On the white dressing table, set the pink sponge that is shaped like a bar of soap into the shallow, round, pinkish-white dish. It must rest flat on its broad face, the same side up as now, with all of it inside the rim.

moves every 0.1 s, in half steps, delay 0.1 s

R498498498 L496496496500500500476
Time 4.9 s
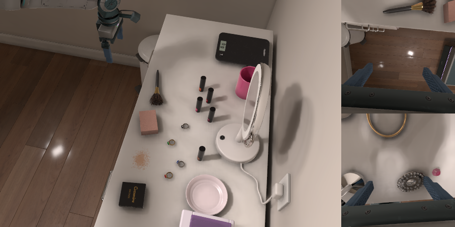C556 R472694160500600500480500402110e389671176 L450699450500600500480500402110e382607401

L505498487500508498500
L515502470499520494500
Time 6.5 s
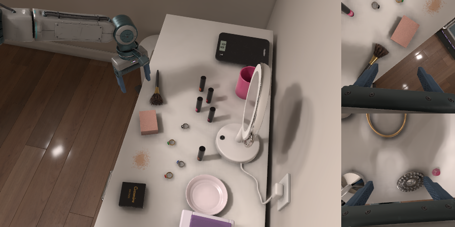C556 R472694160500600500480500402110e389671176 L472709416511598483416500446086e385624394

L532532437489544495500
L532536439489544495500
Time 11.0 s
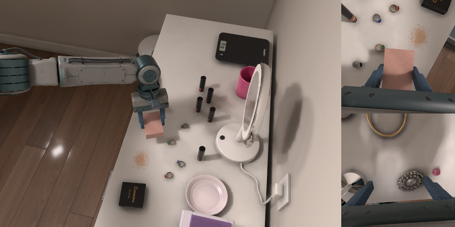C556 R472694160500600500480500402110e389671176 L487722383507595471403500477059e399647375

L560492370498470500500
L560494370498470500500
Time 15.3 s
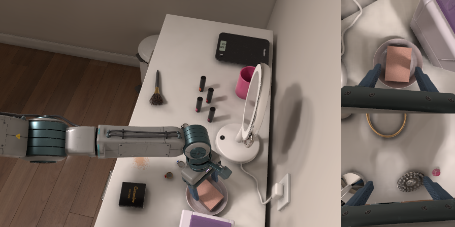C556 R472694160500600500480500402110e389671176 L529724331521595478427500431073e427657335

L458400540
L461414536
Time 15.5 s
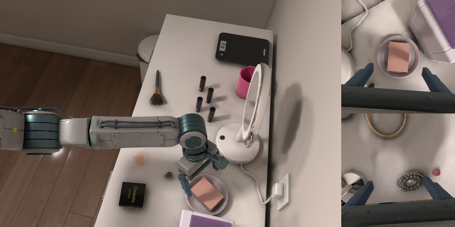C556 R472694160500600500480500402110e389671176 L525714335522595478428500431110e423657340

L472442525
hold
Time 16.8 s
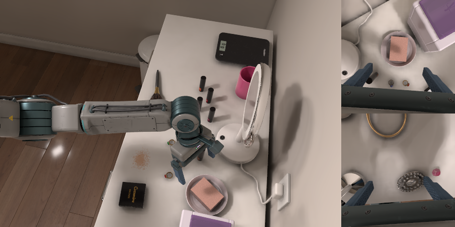C556 R472694160500600500480500402110e389671176 L521705339521595477427500431110e418656348

done
